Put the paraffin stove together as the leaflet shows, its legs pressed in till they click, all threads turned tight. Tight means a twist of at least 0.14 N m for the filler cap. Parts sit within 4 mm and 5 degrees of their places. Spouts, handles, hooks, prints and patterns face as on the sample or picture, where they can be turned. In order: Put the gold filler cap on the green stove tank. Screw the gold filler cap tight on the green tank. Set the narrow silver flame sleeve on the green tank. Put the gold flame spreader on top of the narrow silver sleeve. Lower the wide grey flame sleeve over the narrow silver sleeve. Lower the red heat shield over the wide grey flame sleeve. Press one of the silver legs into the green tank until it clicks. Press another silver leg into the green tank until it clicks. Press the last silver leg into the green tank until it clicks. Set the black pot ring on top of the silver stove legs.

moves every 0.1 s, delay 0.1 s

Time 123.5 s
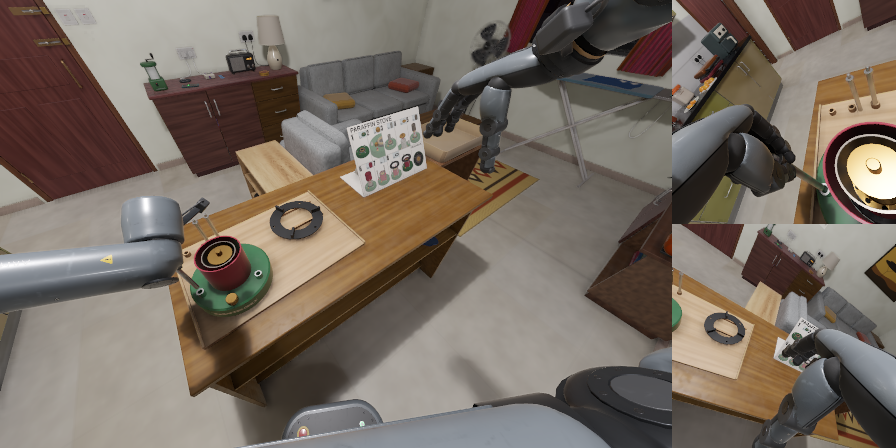C546 R545539333500600501463499593096t517487622i529606623m506607625r482607621e618538270 L401608320499600501596501472000t517462623i524445624m506447624r487458557e373527246

Lt501487495i499509497m500507497
hold
Lm500507496
L501501500t501486495
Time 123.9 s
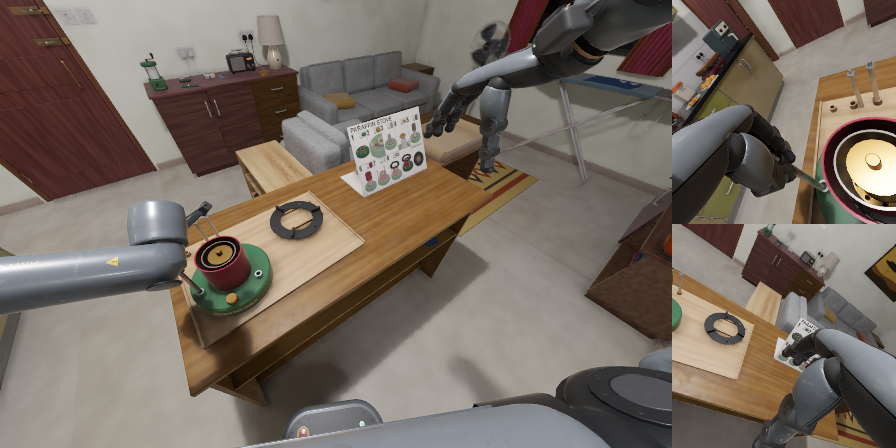C546 R545539333500600501463499593096t517487622i529606623m506607625r482607621e618538270 L402609320499600500596501473000t517463623i524446625m506446624r486457557e373528247

L502502501501500503500
L504503502501500507500
L504504501501500505500
L501505500
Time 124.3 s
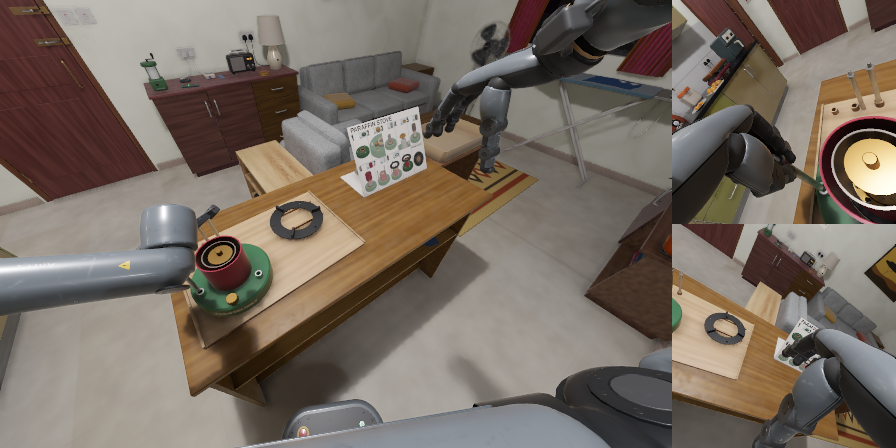C546 R545539333500600501463499593096t517487622i529606623m506607625r482607621e618538270 L403610320493600501596507473000t517463623i524446625m506446624r486457557e374529251

L500506500
L500506500
L499505500
L499505500
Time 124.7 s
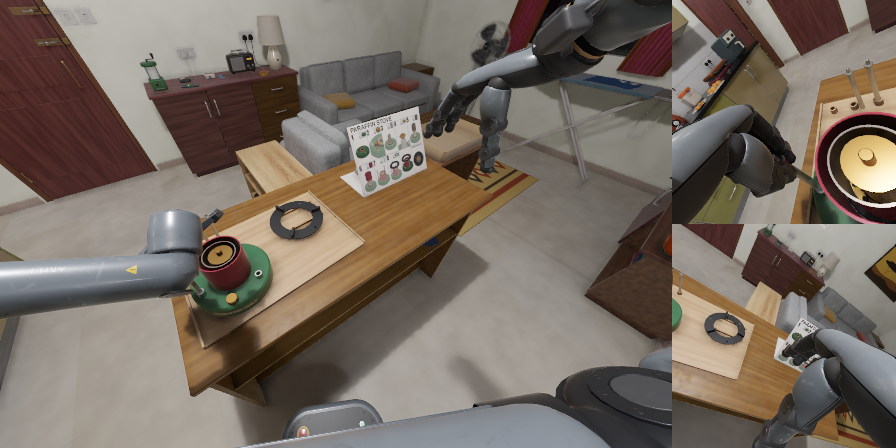C546 R545539333500600501463499593096t517487622i529606623m506607625r482607621e618538270 L403613320492600502596508473000t517463623i524446625m506446624r486457557e374530253

L500506500
L501506500
L501505500
L500505499
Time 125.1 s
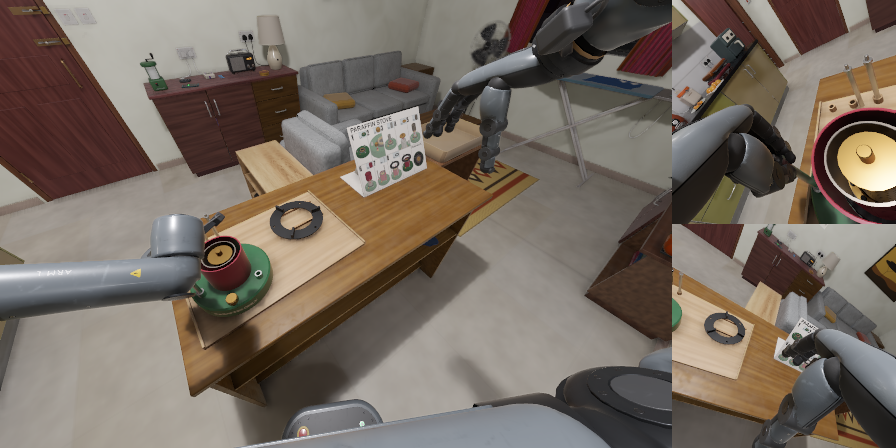C546 R545539333500600501463499593096t517487622i529606623m506607625r482607621e618538270 L403616320492600502596508473000t517463623i524446625m506446624r486457557e374531253

hold
L500501500
hold
L500500500
Lt501483494i499509496m500508496
L500501500t502478491i499512495m500510495
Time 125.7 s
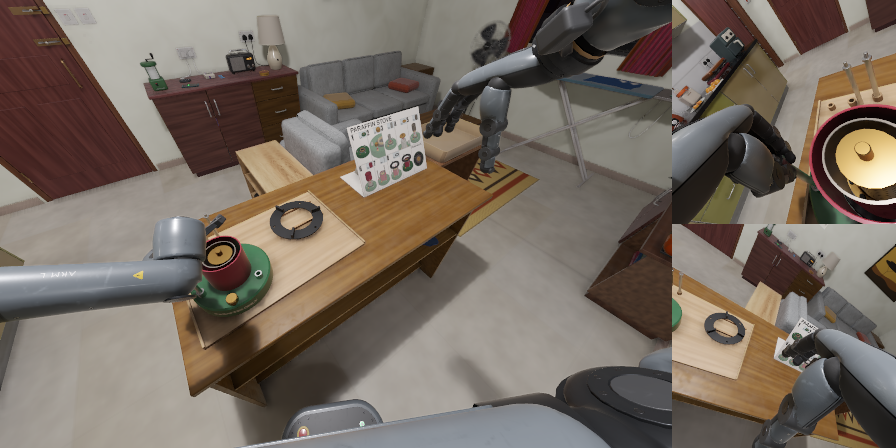C546 R545539333500600501463499593096t517487622i529606623m506607625r482607621e618538270 L403617320492600502596508473000t517463623i524446625m506446624r486457557e374531254

L500502500t502477490i499512494m500510494
L500503500t503477490m500511494
L500505500t503474488i499514493m500512493
L500507500t504471486i499516493m500514492
